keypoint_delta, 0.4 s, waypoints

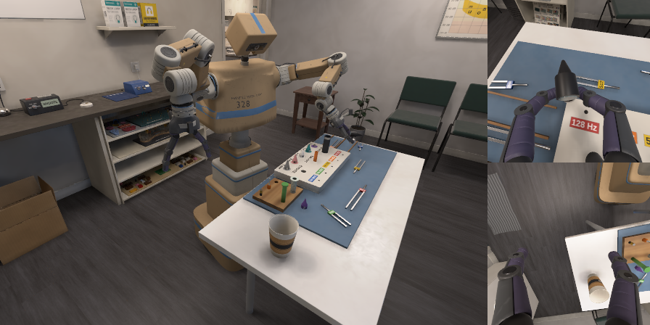R -166 383 694, 0 100 0, 78 0 62, 126, tips 0 -74 146, 0 74 147. L 553 514 1173, 64 71 -28, -39 -1 -92, 24, tips 0 19 145, 0 -22 146. Base. Camera 634, 1 49 87, 100 -2 0

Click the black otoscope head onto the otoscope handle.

R499500500501500500501500500 L409458501506502518493501491t500465479i500551465 B500500500
